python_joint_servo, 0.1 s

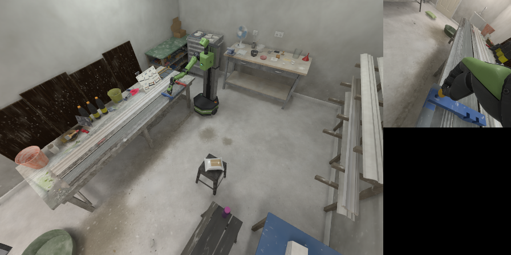R joints 61 -3 36 -61 -2, 769 -114 820, 0 0 -100, 100 8 0, 0, tips 15 44 123, 21 52 125, 4 51 124, -13 51 122. Torso joints 600. Base. Camera 2014 1524 2388, -46 -45 -76, -67 74 -4
arm.servo_j([1.072, -0.054, 0.634, -1.066, -0.038])
arm.gripper.move(0.000)
arm.move_thumb(0.015, 0.044, 0.123)
arm.move_index(0.021, 0.052, 0.125)
arm.move_middle(0.004, 0.051, 0.124)
arm.move_ring(-0.013, 0.051, 0.122)
torso.move(0.600)
base.move(0.000, 0.000, 0.000)

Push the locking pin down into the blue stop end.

arm.servo_j([1.053, -0.056, 0.642, -1.055, -0.039])
arm.move_thumb(0.016, 0.057, 0.118)
arm.move_index(0.020, 0.044, 0.122)
arm.move_middle(0.004, 0.048, 0.123)
